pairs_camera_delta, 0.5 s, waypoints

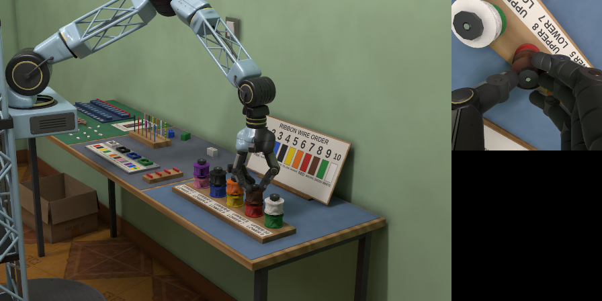R 88 96 1992, 0 95 31, -98 -7 21, 25, tips 0 -23 176, 30 15 176, 0 25 179, -30 15 176. Base. Camera 821, 1 -95 -31

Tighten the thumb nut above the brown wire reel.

position x=-2 y=+1 z=+2 rotation rx=+0.2 ry=-23.1 rz=-7.5 grip=+14 thumb thumb_x=+0 thumb_y=-8 thumb_z=+0 index index_x=+0 index_y=+11 index_z=+1 middle middle_x=+0 middle_y=+8 middle_z=+0 ring ring_x=+0 ring_y=+11 ring_z=+1 | base forward=+0 left=+0 turn_left=+0.0
